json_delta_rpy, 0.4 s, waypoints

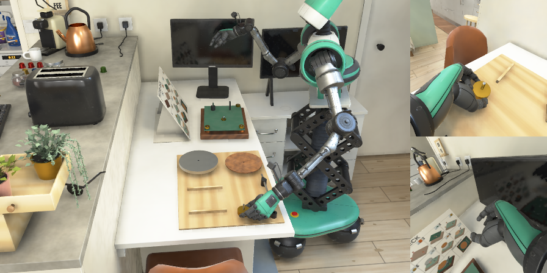R 604 -199 382, 59 50 -64, 65 -76 1, 20, tips 14 23 124, 15 71 126, 7 44 74, -10 40 66, -22 39 59. L 302 752 22, 72 -18 -67, -24 -97 0, 27, tips 15 -17 124, 15 -74 125, 6 -44 72, -10 -40 63, -21 -39 57. Base. Camera 184 1952 1034, 19 -85 -49, -98 -21 -2

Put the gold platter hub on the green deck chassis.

{"right": {"position": {"x": 0.1, "y": -0.3, "z": -0.1}, "grip": 0.21, "thumb": {"thumb_x": 0.1, "thumb_y": 0.1, "thumb_z": 0.0}, "index": {"index_x": -0.1, "index_y": -0.3, "index_z": 0.0}, "middle": {"middle_x": -0.1, "middle_y": 0.1, "middle_z": 0.2}, "ring": {"ring_x": -0.1, "ring_y": 0.1, "ring_z": -0.7}, "little": {"little_x": 0.4, "little_y": -0.1, "little_z": -0.6}}, "left": {"position": {"x": -0.6, "y": 0.2, "z": 19.5}, "grip": 0.12, "thumb": {"thumb_x": 1.0, "thumb_y": -22.0, "thumb_z": -5.0}, "index": {"index_x": 2.0, "index_y": 22.0, "index_z": -5.0}, "middle": {"middle_x": 0.0, "middle_y": -0.1, "middle_z": -4.7}, "ring": {"ring_x": 0.1, "ring_y": 0.0, "ring_z": -4.5}, "little": {"little_x": 1.0, "little_y": 0.0, "little_z": -2.0}}, "base": {"forward": 0.1, "left": 0.1, "turn_left": 0.0}}
